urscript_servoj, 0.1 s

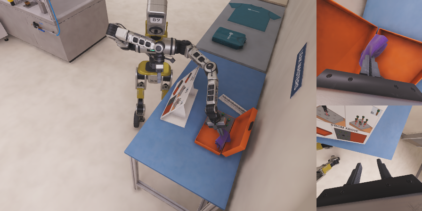R joints 137 8 -105 97 -64 74 -12, 400 42 334, 34 5 -94, 94 7 34, 44. L joints 95 37 -122 47 -104 61 1, 639 481 113, 30 50 -81, -25 -78 -58, 4. Torso joints 455. Base. Camera 1326 29 1218, -63 2 -78, -4 100 6
servoj([2.3891, 0.1478, -1.8358, 1.6935, -1.1129, 1.2925, -0.2164]) # right
rq_move(152) # right
servoj([1.6652, 0.6388, -2.1315, 0.8275, -1.8134, 1.0655, 0.0158]) # left
rq_move(247) # left
set_torso([0.455])
set_base([0.000, 0.000, 0.0000])

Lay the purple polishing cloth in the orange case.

servoj([2.3897, 0.1473, -1.8350, 1.6921, -1.1120, 1.2943, -0.2176]) # right
servoj([1.6745, 0.6531, -2.1486, 0.9433, -1.8079, 1.0958, 0.0474]) # left
rq_move(255) # left
set_base([0.000, 0.000, 0.0001])
